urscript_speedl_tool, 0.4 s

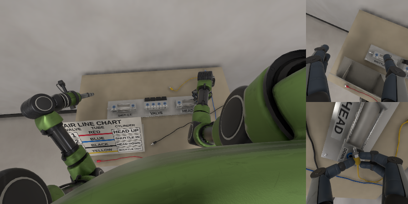R 310 910 414, -10 99 14, -58 -17 80, 8, tips 0 -12 127, 12 13 130, -12 12 130. L -382 648 295, -27 87 40, 91 10 41, 126, tips 0 75 145, 12 -74 147, -12 -74 147. Base. Head -19 67. Camera 1822, 0 92 40, 100 0 0

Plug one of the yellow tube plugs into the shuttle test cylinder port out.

speedl(in_tool([-0.001, 0.011, -0.050, 0.00, 0.01, -0.02]), a=5) # right
rq_move(255) # right
set_thumb([0.000, -0.005, 0.006]) # right
set_index([0.000, 0.003, 0.003]) # right
set_middle([0.000, 0.002, 0.002]) # right
speedl(in_tool([0.000, 0.001, -0.001, 0.00, 0.00, 0.00]), a=5) # left
rq_move(0) # left
set_thumb([0.000, 0.000, 0.000]) # left
set_index([0.000, 0.000, 0.000]) # left
set_middle([0.000, 0.000, 0.000]) # left
set_base([0.000, 0.000, 0.000])
set_head([0.00, 0.00])
